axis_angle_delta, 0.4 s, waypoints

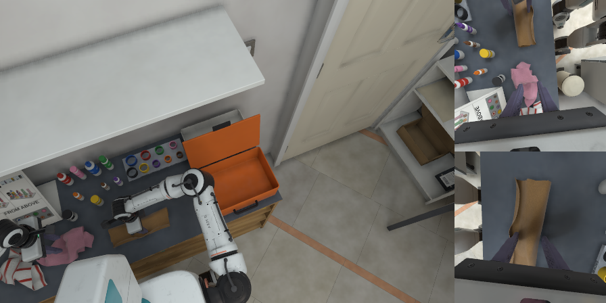R 415 15 18, 0 0 -100, 100 -2 0, 63. L 409 283 188, 0 0 -100, -100 0 0, 38. Base. Camera 63 -234 1281, 38 -15 -91, -38 -93 -1

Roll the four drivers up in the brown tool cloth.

right position: 0.0 0.0 -0.2; rotation: 0.47 -0.86 -0.19 0.1; gripper: 6.0
left position: 0.0 0.1 0.0; rotation: 0.98 -0.21 -0.02 0.1; gripper: 4.1
base: 0.0 0.0 0.0
